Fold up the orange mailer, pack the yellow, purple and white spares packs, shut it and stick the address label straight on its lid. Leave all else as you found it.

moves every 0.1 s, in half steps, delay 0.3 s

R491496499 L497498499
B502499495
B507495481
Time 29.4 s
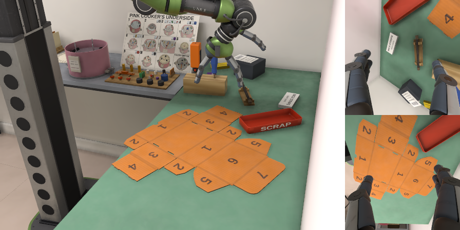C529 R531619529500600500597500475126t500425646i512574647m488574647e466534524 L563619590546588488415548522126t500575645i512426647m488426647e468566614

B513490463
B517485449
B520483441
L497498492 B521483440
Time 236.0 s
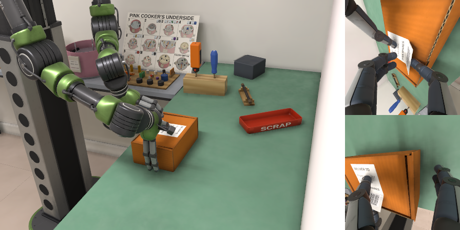C529 R481657486523592531462538416126t500423645i512574647m488574647e395584500 L475644510575566494439571535025t500523646i512480646m488480646e426588592

Rt500518506 L481488511
hold
Rt500519506 Lt500496498
Lt500499499
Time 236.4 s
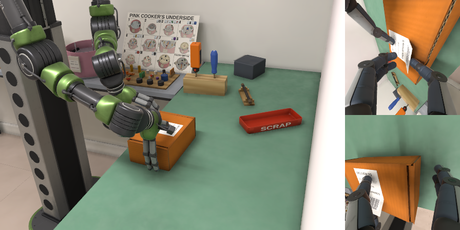C529 R481656486523592532462538416126t500423645i512574647m488574647e395584500 L472642512575566494439571535025t500522646i512480646m488480646e425588594

Lt500501500
L502500499t500502501
hold
L501500497
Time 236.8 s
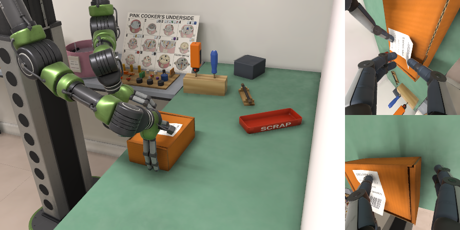C529 R481656486523592531461538416126t500425646i512574647m488574647e395583500 L470641513574567495439571535022t500519645i512480646m488480646e425588595

L503500497
hold
hold
L501502497
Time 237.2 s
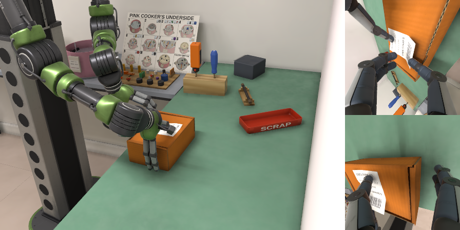C529 R481656485523592531461538416126t500425645i512574647m488574647e395583500 L470642513574567495439571535024t500521646i512480646m488480646e425588594

hold
hold
R498498501t500516506 L497484510t500502500i500497500m500497500
R497484503 L495470527t500512499i500489500m500489500
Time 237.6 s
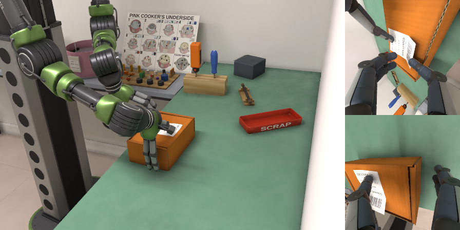C529 R481656486523592531461538416126t500426646i512574647m488574647e395583500 L470642513574567495438571535024t500522646i512480646m488480646e425588594

R489472506t500515505 L500462559500504500500t500523499i500481500m500481500
R479468514493502505500 L512460587500510500500t500525500i500475500m500476500
R462474524493502505500t500506502 L528464613500516500500t500517500
R446482534492502503500t500497499 L541466632500520500500t500508500m500489500
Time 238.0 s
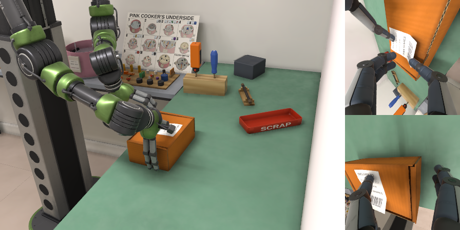C529 R482654485522593530460537416126t500431648i512574647m488574647e393584501 L470639515574567495439571535037t500528645i512474647m488474647e425589599

R438490540492500503500t500488496 L548470640499520498500
R436494540494500502500t500487495 L549472635499520498500
R442500534495500504500 L541476613501518497500
R451508528t500495498 L531482587501514497500
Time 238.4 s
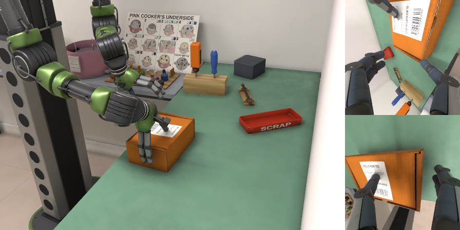C529 R475651489521594526459533415120t500437650i512574647m488574647e384588508 L476633533573568488442570541079t500549645i512453647m488453647e420591619

R468516518497500503500 L518488551
R483526511496500501500
R493530505
R494530502498500501500
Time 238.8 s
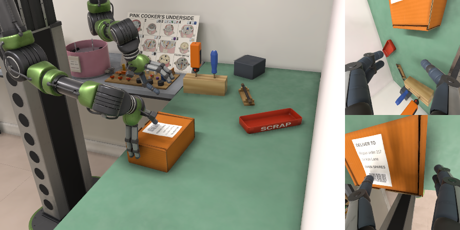C529 R466651495519595524458530414126t500426646i512574647m488574647e376590514 L482629552571567480447571546080t500549645i512452647m488452647e413589632

R496520501
hold
hold
Rt500504502
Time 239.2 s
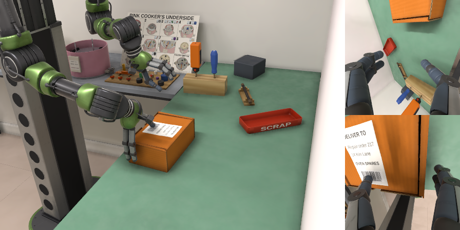C529 R465655495519595523458529414126t500423645i512574647m488574647e376590514 L483629553572567480447571547080t500549645i512452647m488452647e413589632

R499508504t500505502 L501500502
hold
Rt500506503
Rt500506503
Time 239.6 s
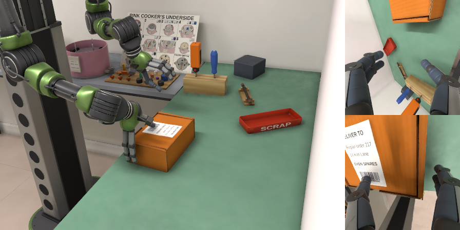C529 R464656495520595524458530414126t500422644i512574647m488574647e376590514 L483629553572567480447571547080t500549645i512452647m488452647e413589632

Rt500507503
hold
Rt500508503 L499500504
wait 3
Rt500508504
hold
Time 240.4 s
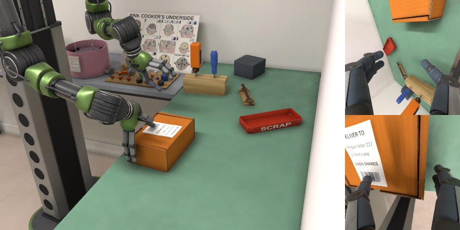C529 R465656495520595524459531414126t500423645i512574647m488574647e376590513 L483629554572567480447571547080t500549645i512452647m488452647e413589632

Rt500509504
R497500503493502505500
R498486505489502506500
R501474504486504507500t500509503
R507464502484504508500
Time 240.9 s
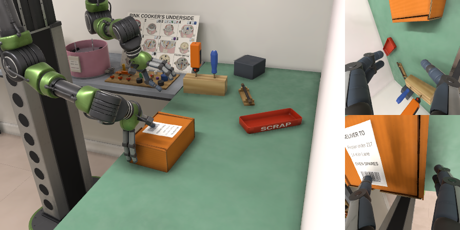C529 R465655495520595524458531414126t500424645i512574647m488574647e376590514 L483629554572567480447571547080t500549645i512452647m488452647e413589632

R523462494482504509500 L496498501
R545464484479502512500t500498499
R565470474473502514500t500494498
R575474471471502515500t500493498
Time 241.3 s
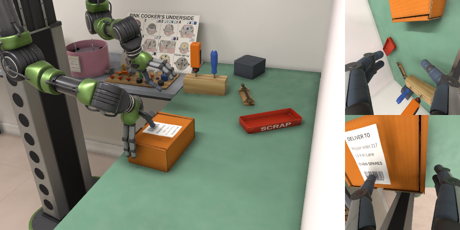C529 R466651495516597516455522413125t500432648i512574647m488574647e375590515 L483629554572567480447571547080t500549645i512452647m488452647e413589633

R571480472473502514500
R560490476477502513500t500498499
R541504485482502509500
R521518493
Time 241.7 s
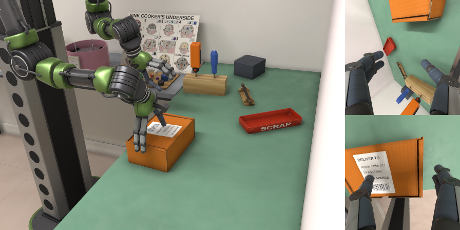C529 R477646490508600501453505412126t500425646i512574647m488574647e386588511 L483629554572567480447571547080t500549645i512452647m488452647e413589633

R506520498494500502500
R500514500
R498498501
R498478501
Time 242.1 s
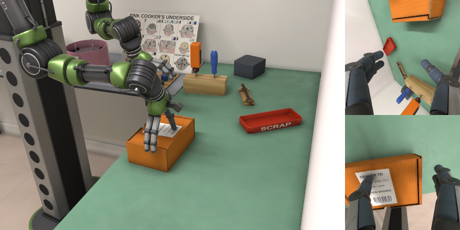C529 R483648488504600493453496412126t500424645i512574647m488574647e392586509 L483629554572567480447571547080t500549645i512452647m488452647e413589633

R491456493
R480438480
R460426455
R438418429
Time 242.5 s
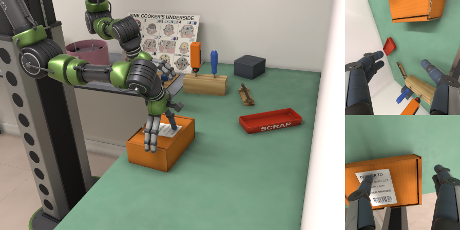C529 R482645488504600493453496412126t500424645i512574647m488574647e392586509 L483629554572567480447571547080t500549645i512452647m488452647e413589633

R430420417
R434432424
R452454445
R472474470
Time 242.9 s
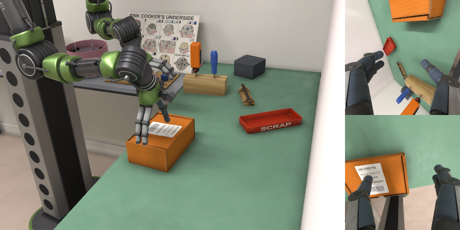C529 R474632478504600493453496412126t500425645i512574647m488574647e389587508 L483629554572567480447571547080t500549645i512452647m488452647e413589633

hold
hold
hold
hold
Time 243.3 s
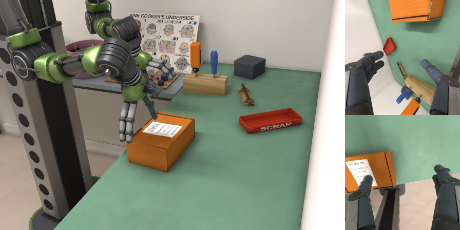C529 R468627471504600493453496412126t500425645i512574647m488574647e387587506 L483629554572567480447571547080t500549645i512452647m488452647e413589633

hold
hold
hold
hold
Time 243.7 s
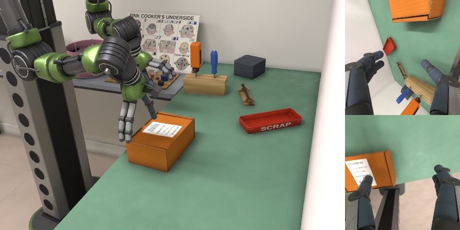C529 R468626470503600493453495412126t500425645i512574647m488574647e387587506 L483629554572567480447571547080t500549645i512452647m488452647e413589633

hold
hold
hold
hold
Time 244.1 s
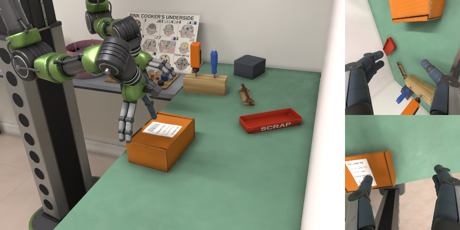C529 R468626470503600493453495412126t500425645i512574647m488574647e387587506 L483629554572567480447571547080t500549645i512452647m488452647e413589633

done
